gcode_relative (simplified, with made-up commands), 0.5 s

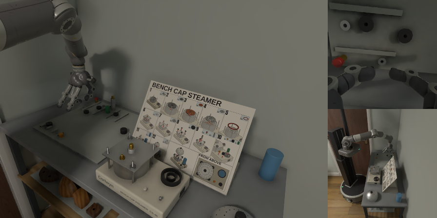R 479 558 851, 0 1 -100, -88 -48 0, 23, tips 0 -25 158, 30 120 162, 0 22 160, -30 124 157. Base. Camera 282 -511 1342, 51 73 -45, 84 -54 7

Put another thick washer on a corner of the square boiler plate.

G91 G1 X0.8 Y-0.3 Z-21.1 A0.0 B0.0 C0.0 S23.4
M100 (index) 0.0 2.3 -2.1
